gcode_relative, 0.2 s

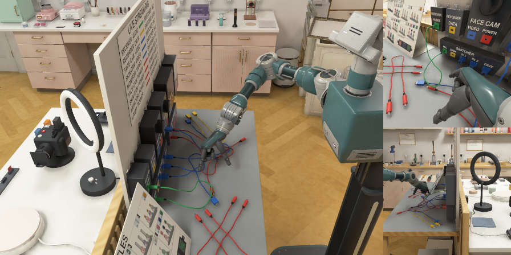R 487 -92 77, -11 51 -85, 98 20 0, 73, tips 15 -12 123, 15 107 123, 6 44 74, -10 40 66, -22 39 60. Base. Camera 576 896 972, 0 -81 -58, -100 3 -3

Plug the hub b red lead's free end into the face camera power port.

G91 G1 X10.5 Y18.3 Z-14.3 A0.1 B0.0 C2.0 S62.9
M100 (thumb) 0.9 9.1 0.9
M100 (index) -0.2 -9.5 2.5
